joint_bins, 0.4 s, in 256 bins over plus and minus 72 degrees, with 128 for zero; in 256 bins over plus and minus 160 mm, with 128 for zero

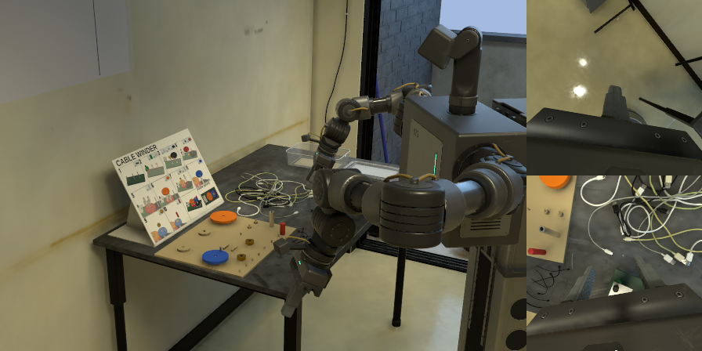R joints 100 116 -110 110 -55 -9 -89, 279 -675 114, 42 -8 -90, -19 -98 0, 70. L joints 104 47 -105 129 -76 -20 -9, 507 291 202, 42 0 -91, 0 -100 0, 0. Torso joints 711. Base. Camera 699 1454 925, -11 -93 -34, -99 12 0

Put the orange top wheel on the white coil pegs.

126 101 122 120 134 122 152 243 128 128 128 128 128 128 128 0 128 128 128 128
